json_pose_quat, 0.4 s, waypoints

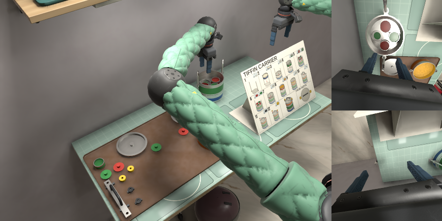R 732 -519 241, 0 0 -100, 1 100 0, 110. L 856 -116 199, 1 -1 -100, -97 26 -1, 53. Base. Camera 65 690 946, 61 -42 -67, -62 -78 -8
{"right": {"position": [0.732, -0.519, 0.241], "rotation": [0.002, -0.004, -1.000, 0.000], "gripper": 0.110}, "left": {"position": [0.856, -0.116, 0.199], "rotation": [0.000, -0.608, 0.794, -0.004], "gripper": 0.053}, "base": [0.000, 0.000, 0.000]}

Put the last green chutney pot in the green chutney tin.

{"right": {"rotation": [0.002, -0.004, -1.000, -0.001]}, "left": {"position": [0.854, -0.023, 0.215], "rotation": [-0.002, -0.527, 0.850, -0.002], "gripper": 0.058}}
